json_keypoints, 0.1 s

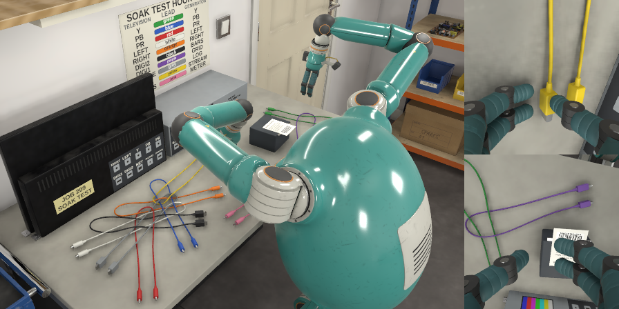R 341 -403 1070, 11 2 -99, -24 97 -1, 25, tips 0 -22 145, 12 21 147, -12 21 147. L 527 -125 873, 45 -2 -89, 88 15 45, 16, tips 0 17 145, 12 -16 146, -12 -16 146. Base. Camera -340 873 1785, 51 -64 -57, -78 -63 1
{"right": {"points": [328.3, -405.8, 1189.5, 346.5, -425.4, 1070.4, 335.6, -381.4, 1070.1], "thumb": [0.0, -21.7, 145.4], "index": [11.5, 20.7, 146.6], "middle": [-11.5, 20.7, 146.6]}, "left": {"points": [472.8, -123.4, 979.6, 543.1, -122.7, 880.8, 511.5, -128.0, 864.7], "thumb": [0.0, 17.1, 145.2], "index": [11.5, -16.0, 146.2], "middle": [-11.5, -15.7, 146.2]}, "base": [0.0, 0.0, 0.000]}

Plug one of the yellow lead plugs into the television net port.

{"right": {"points": [328.5, -405.8, 1189.3, 346.7, -425.6, 1070.1, 335.7, -381.2, 1069.8], "thumb": [0.0, -22.4, 145.3], "index": [11.5, 21.4, 146.7], "middle": [-11.5, 21.4, 146.6]}, "left": {"points": [479.7, -122.1, 976.8, 550.0, -121.2, 877.9, 517.6, -126.7, 861.6], "thumb": [0.0, 17.0, 145.9], "index": [11.5, -16.9, 146.2], "middle": [-11.5, -16.7, 146.2]}}
